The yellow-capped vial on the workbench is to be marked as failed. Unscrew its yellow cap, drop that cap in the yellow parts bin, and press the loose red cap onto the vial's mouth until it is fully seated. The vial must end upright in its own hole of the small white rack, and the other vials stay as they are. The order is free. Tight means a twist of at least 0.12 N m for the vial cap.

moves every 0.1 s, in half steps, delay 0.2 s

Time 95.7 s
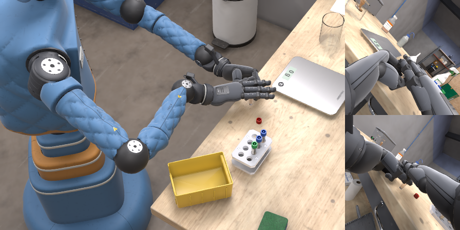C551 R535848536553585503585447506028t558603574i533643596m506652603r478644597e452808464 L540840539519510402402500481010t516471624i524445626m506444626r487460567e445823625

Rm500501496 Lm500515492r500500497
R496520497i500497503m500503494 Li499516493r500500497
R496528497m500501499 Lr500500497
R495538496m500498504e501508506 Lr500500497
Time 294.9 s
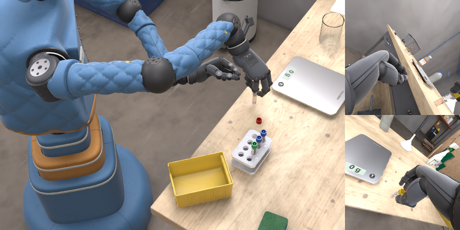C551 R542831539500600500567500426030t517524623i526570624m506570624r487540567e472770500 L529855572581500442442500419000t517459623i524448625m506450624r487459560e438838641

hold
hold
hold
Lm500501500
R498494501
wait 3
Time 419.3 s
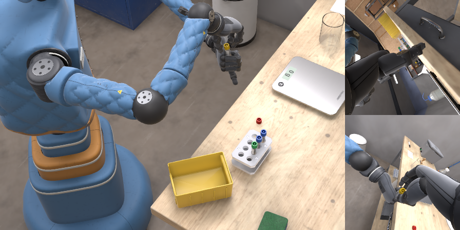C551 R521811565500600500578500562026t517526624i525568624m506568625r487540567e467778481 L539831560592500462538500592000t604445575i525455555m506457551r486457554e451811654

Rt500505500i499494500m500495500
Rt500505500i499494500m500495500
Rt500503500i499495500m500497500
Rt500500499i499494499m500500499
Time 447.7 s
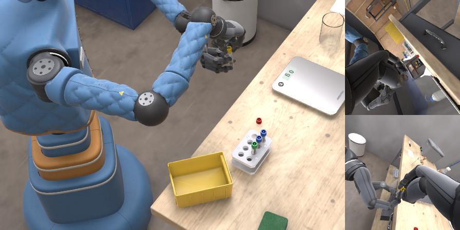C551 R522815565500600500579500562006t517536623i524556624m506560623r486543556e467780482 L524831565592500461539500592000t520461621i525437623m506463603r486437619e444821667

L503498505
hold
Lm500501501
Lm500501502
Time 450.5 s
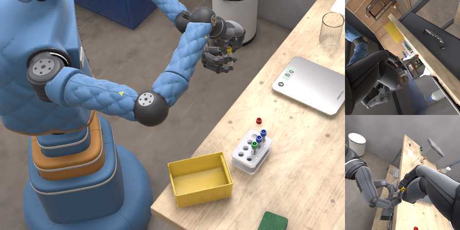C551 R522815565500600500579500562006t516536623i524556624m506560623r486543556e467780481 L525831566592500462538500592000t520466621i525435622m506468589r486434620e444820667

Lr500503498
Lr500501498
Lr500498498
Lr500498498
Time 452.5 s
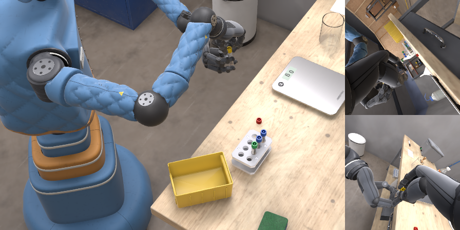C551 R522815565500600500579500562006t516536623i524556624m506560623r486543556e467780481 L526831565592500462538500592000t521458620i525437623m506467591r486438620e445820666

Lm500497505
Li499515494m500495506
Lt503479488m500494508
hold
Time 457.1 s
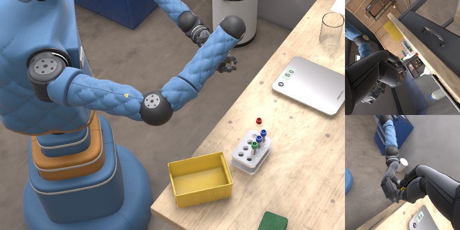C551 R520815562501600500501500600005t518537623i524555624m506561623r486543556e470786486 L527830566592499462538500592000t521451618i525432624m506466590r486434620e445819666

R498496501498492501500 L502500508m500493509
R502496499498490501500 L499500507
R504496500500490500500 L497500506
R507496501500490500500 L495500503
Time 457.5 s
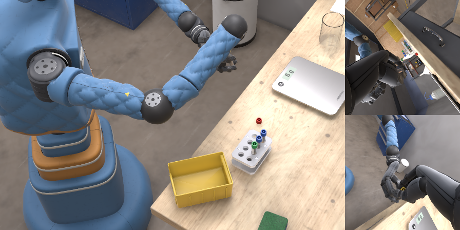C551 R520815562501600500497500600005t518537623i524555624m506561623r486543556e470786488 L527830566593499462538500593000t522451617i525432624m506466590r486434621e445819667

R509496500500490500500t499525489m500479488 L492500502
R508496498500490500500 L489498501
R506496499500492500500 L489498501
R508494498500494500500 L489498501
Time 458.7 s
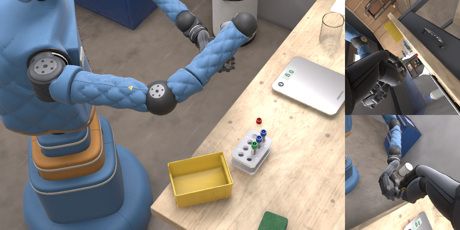C551 R523815563500600500485500599005t517537623i524555623m506561624r486543556e473786494 L526831566593501463537500593000t523449617i525435623m506466590r486433622e444820667

R501484497
R501482497
R501482497
hold
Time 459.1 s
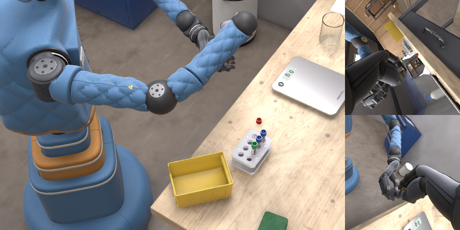C551 R523814563500600499485501599005t517537623i524555623m506561624r486543556e473785495 L526830566593501463537500593000t523449617i525435623m506466590r486433622e445819667

hold
hold
hold
Rm500477486
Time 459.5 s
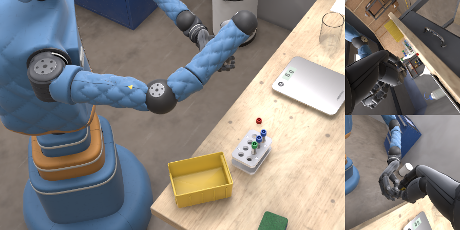C551 R523813562500600499485501599005t517537623i524555623m506561624r486543556e473785495 L526829566593501463537500593000t523449617i525435623m506466590r486433622e445819667

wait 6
Ri500491497
hold
hold
hold
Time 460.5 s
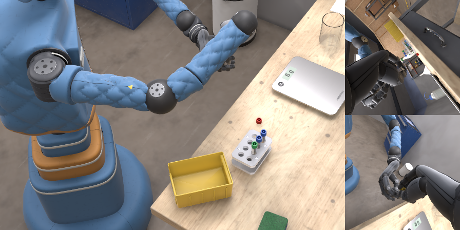C551 R523813562500600499485501599005t517537623i524555624m506561624r486543556e473785495 L526829566593500463537500593000t523449617i525435623m506466590r486433622e445819667

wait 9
R498492496501506497500 L496508505
R494494497501512497500e496496484 L498508505
R491496496502514499500 L500506504
R489498497502514499500 L501504506
R489500497502514499500 L504504507
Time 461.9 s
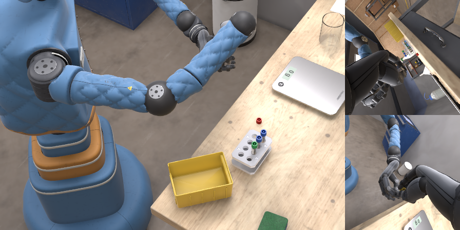C551 R523814562500600499490501600005t516537623i524555624m506561624r486543556e472785491 L526830566593500462538500593000t523449617i525435623m506466590r486433621e445819667

R489500497500512500500
R492500498 L504502507
hold
Rt502524490i500494498m500477487
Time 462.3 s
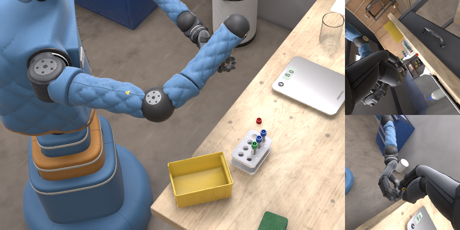C551 R521814562500600500499500600005t515537623i524554624m506562624r486543556e470786488 L526830566592500462538500592000t523450617i525435623m506466589r486433621e445819667

hold
Li500498499m500498506r499494500
Ri500493497m500476486 Li501494499m500497507r499492500
L504498507499500503500i501494499m500496508r499493499
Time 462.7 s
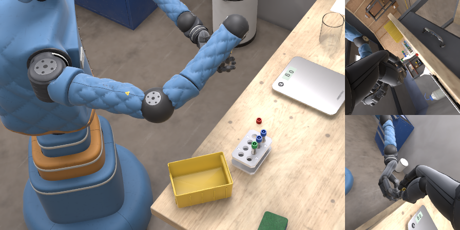C551 R521815562500600500500500600005t515537623i524554624m506562624r486543556e470786488 L527830566592499462538500592000t523450617i525435623m506466589r486433621e445820667

R494496501500500500500 Lt503484489i501494499m500494509r499494498
Rt503526489i500495498 Lt503484488i501494498m500494509r500499499
Lt503485487i500499498m500494508r500505499
R496496502 Lt503487488i499506498m500496506r501509500
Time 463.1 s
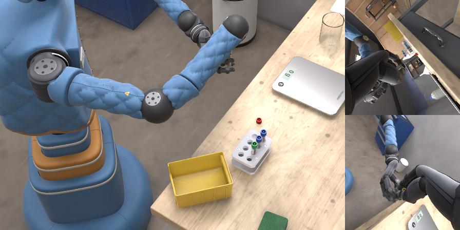C551 R521815561500600500500500600005t515536623i524553623m506561624r486543556e470786487 L527830567592500462538500592000t525439612i527419623m506464596r484420621e445819667

hold
Lt503488489m500503502
Lt503486486m500504500
Lt503485484m500505500
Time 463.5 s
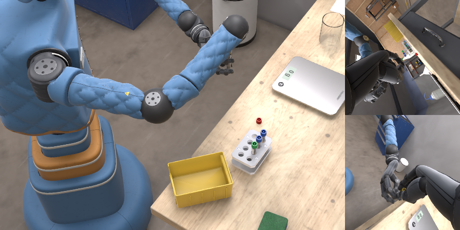C551 R521815561500600500500500600005t515536623i524553623m506561624r486543556e470786488 L527830567592500462538500592000t526435608i527415622m506462599r484420621e445819667

Li499509499m500502502r501507499
Lt502489488m500498504r501505499
Lt499506506i500501500m500493505r500500501
Rt506525489i500496498 Lt496521515m500493503r500500501
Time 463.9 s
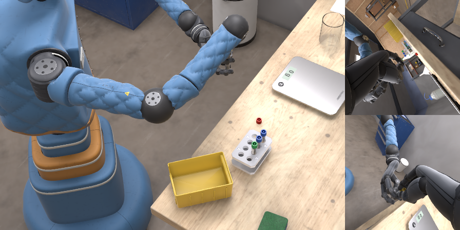C551 R521815562500600500500500600004t514537623i524553623m506562625r486543556e470786488 L527830567592500462538500592000t527431604i527413621m506468600r485422621e445818667

Lt495528516i500501500m500493501r500501500
Lt495527513m500493501
Lt499502501
L497498499t502489495m500495503r500503499
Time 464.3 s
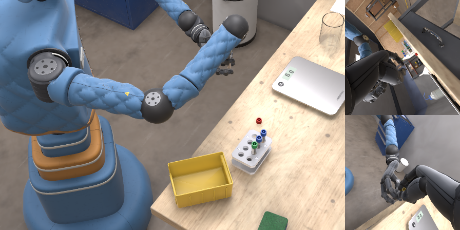C551 R521815561500600500500500600005t515537623i524553623m506561624r486543556e470786487 L527831567592500462538500592000t523453618i527412621m506463600r484420622e445818667

Lt503485493m500499504
Lm500503502
Lt501495498m500506499r500502500
Lm500506499
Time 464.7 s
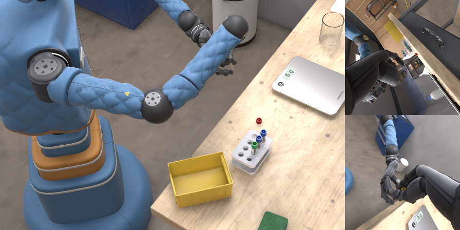C551 R521815562500600500500500600005t517537623i524554623m506561624r486543556e470786487 L527831567592500462538500592000t524446615i527413621m506461602r484420621e445818667

Lm500505498
Lt500498498m500501500
Lt501496496m500497500
Li499506502m500496501r501506500
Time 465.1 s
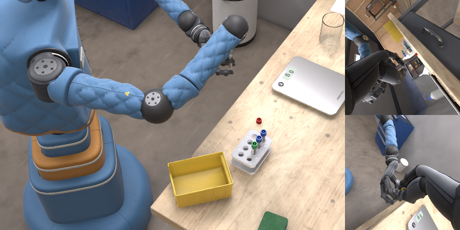C551 R521815562500600500500500600004t518537623i524554623m506560623r486543556e470786487 L527831567592501462538500592000t525443614i527413621m506468601r485421621e445818667

Lt501497496m500494501r501507502
Rt501525490i500493498m500478487 Lt500497496i499510500m500493502r501506502
Lt500497497i499513498m500493503
Lt500498499m500494505
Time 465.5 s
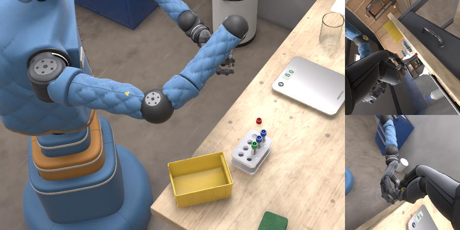C551 R521815562500600500500500600004t518537623i524554623m506560623r486543556e470786487 L527831567592500462538500592000t525441611i527417623m506464600r485423623e445818667

Lt500498501i499510499m500494507
Lt500498503m500495507
Rt501527488i500495498 Lt500498503m500496506
Lm500497505
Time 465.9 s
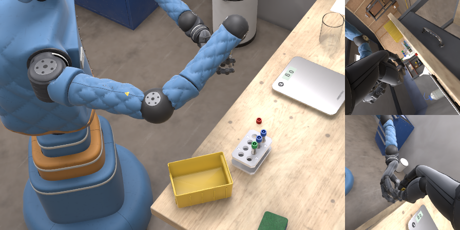C551 R521814562500600500500500600005t517536623i524553624m506560623r486543556e470786487 L527831567592500462538500592000t525442612i527420622m506463600r485422624e445819667

hold
hold
hold
Lt499505500i499506502m500499500r501511498
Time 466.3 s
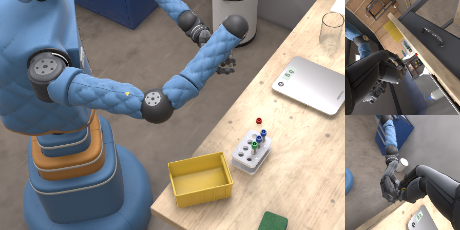C551 R521814562500600500500500600004t517536623i524553624m506560623r486543556e470786487 L527831567592500462538500592000t525443616i527420623m506464602r485423624e445819667

Lt498510501m500499499r501513498
Lt498512502m500498500
Lt499506500m500496503r501509498
Lt501495497i500503500m500494506
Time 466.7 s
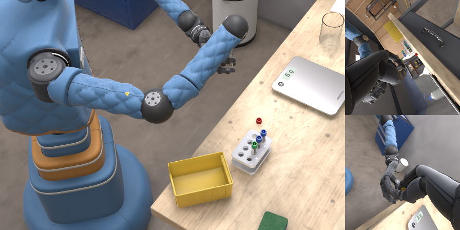C551 R521814562500600500500500600004t516536623i524554624m506560623r486543556e470786488 L527831566592500462538500592000t524450617i526424625m506466599r485427624e445818667

Lt501491497i500503500m500492508
Lt501492498i500504500m500492509
Lt501493499m500492509
Lt502489496i500505501m500492509
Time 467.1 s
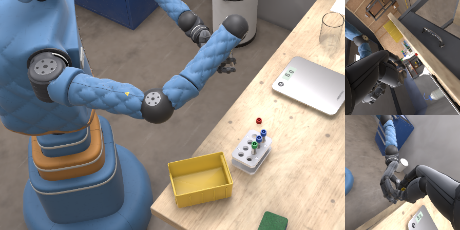C551 R521815562500600500499500600004t516536623i524553624m506560623r486543556e470786488 L527831566592501462538500592000t524448615i526424625m506465600r485427624e445818667

Lt503485492
Lt503484489m500493505
Lt502488491m500494502
Lt502488492i499508500m500496499r501511498
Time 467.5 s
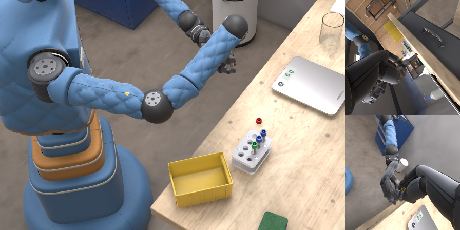C551 R521815562500600500500500600004t516536623i524554624m506561623r486543556e470786488 L527831566592501462538500592000t525442615i527420627m506463604r485425624e445818667

Lt501488492m500498498
Lt501489494m500501498
Rt502525490 Lt500492497i499508500m500504499
Lt500493498m500506499
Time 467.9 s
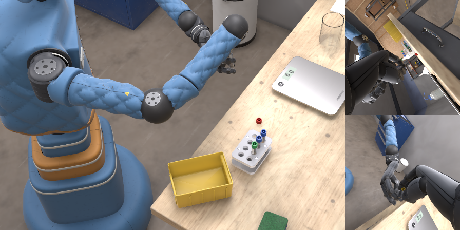C551 R521815562500600500499500600004t516537623i524554624m506561623r486543556e470786488 L528831566593501462538500593000t526440613i527418627m506461601r485425624e445818667

Lt500495499i500507500m500503500
hold
hold
hold
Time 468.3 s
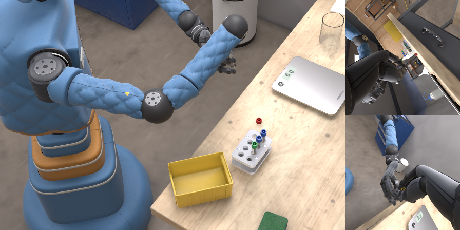C551 R521815562500600500500500600004t516537623i524554624m506561623r486543556e470786488 L528831566593501462538500593000t526441616i527418627m506466600r485425624e445818667

hold
Li499508499m500498501
Li499509499
hold
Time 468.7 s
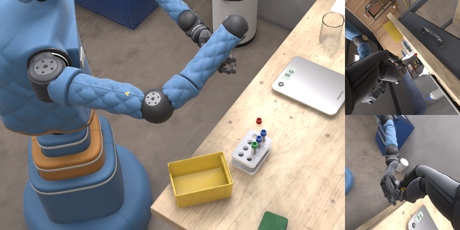C551 R521815562500600500500500600004t517537623i524554624m506561623r486543556e470786488 L528831566593501462538500593000t526441617i527418627m506466601r485425624e445818667

hold
hold
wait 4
Lt498514506i500501500m500502494r500501500
Lt496523509i500501500
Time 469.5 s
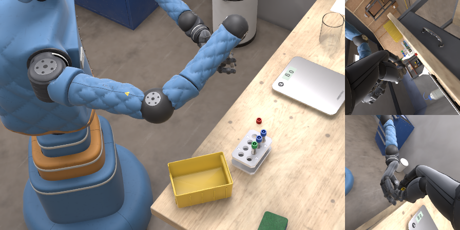C551 R521815562500600500500500600004t517537623i524554624m506561623r486543556e470786488 L528831566593501462538500593000t526442617i527419627m506464601r485425624e445818667

Lt496528509i500499500m500502495
Lt499507502i500499500m500501495r500501500
Lt501492497m500501495
Lt502486496m500500496
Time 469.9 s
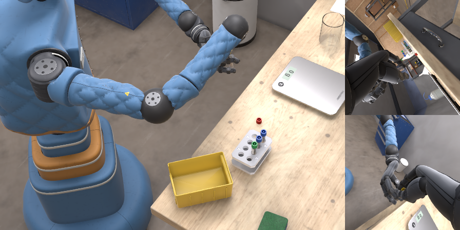C551 R521815562500600500500500600005t517536624i524554624m506561623r486543556e470786487 L527831567593501462538500593007t522466626i527419627m506466595r485425624e445818667

Lt501490497
Lt501495498m500499500
Lm500499501
hold
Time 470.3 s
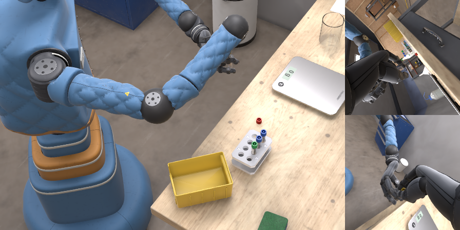C551 R521815562500600500500500600004t517536624i524554624m506561623r486543556e470786487 L527831567592500462538500592000t524453623i527419627m506466590r485425624e445818667

Rt502526488 Lm500500501r500501500
hold
Li500502499r500503498
Li499513499r501513497
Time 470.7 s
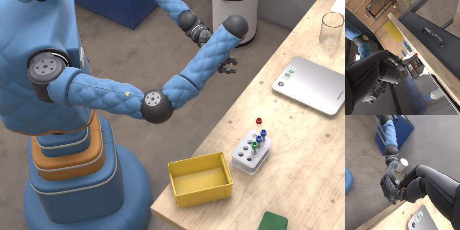C551 R521815562500600500500500600004t517536623i524554624m506561623r486543556e470786487 L527831567592500462538500592000t524451621i527419627m506466591r485425624e445818667

Li499514498
Li499513498
Li499513497m500499502
Li499513496m500497504
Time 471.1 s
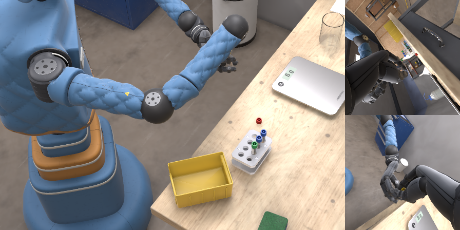C551 R521815562500600500500500600004t517537623i524554624m506561623r486543556e470786488 L527831566592501462538500592000t524451621i526431625m506467590r485431623e445818667

Lt500498500i499513496m500495506
Lt500496499i499513495m500494507
Lt501494499m500494508
Lt501493498
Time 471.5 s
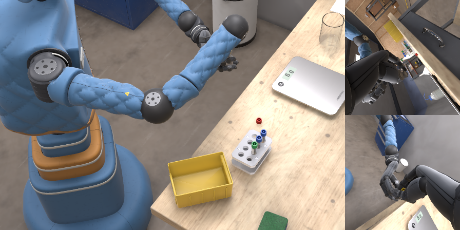C551 R521814562500600501499499600005t517536623i524553623m506560623r486543556e470786487 L527831566592500462538500592000t524453622i525436624m506468589r486432623e445819667

Lt501492496i499512496m500494509
Lt501494497m500494509
hold
Lt500500498m500497502r500505498
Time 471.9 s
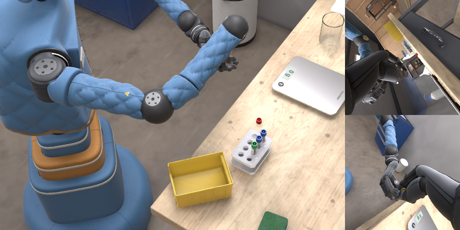C551 R521814562500600501500499600004t517536623i524553623m506560623r486543556e470786487 L527831566592500462538500592000t524451622i525436624m506468590r486432623e445819667

Lt501496495m500496503r501512496
Lm500494504
Ri500496498m500479489 Lt501494495m500494507r501511497
Lm500494509
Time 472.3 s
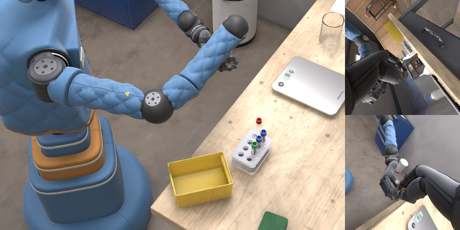C551 R521814562500600501499499600005t516536623i524553623m506560623r486543556e470786487 L527831566592500462538500592000t524453620i525438623m506468587r486433622e445819667

Lt501493496r501509498
hold
hold
hold
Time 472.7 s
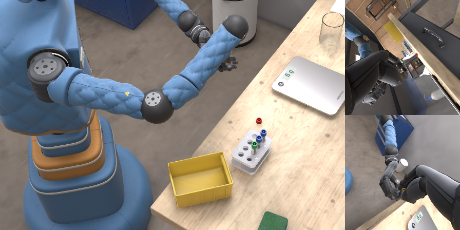C551 R521814562501600501499499600005t516536623i524553623m506561623r486543556e470786488 L527831566592500462538500592000t524453619i525438623m506468587r486434622e445819667

hold
Lt501491498i499513495m500496508r501512496
Lt501490497m500494509r501513496
hold
